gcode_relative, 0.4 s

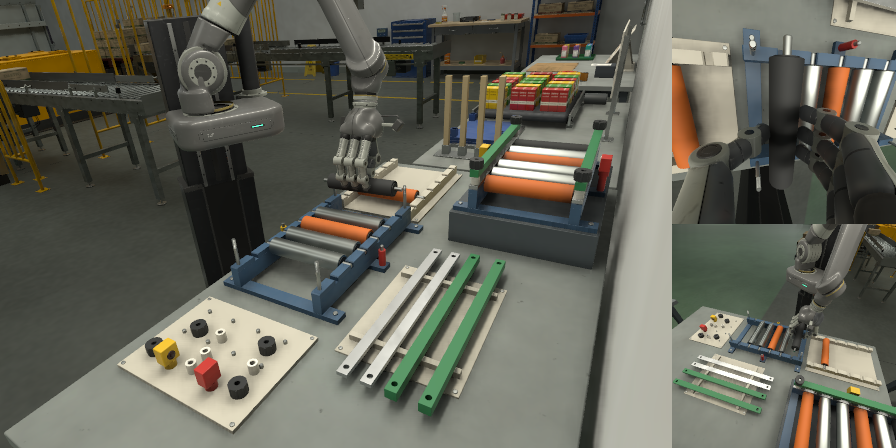R 387 273 131, 15 -21 -97, 49 -84 26, 33, tips 0 -30 175, 30 26 178, 0 27 178, -30 27 178. Base. Camera 1299 -231 538, -81 38 -45, 46 89 -8

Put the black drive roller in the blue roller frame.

G91 G1 X3.6 Y-5.4 Z-30.3 A0.6 B-0.1 C0.0 S18.4
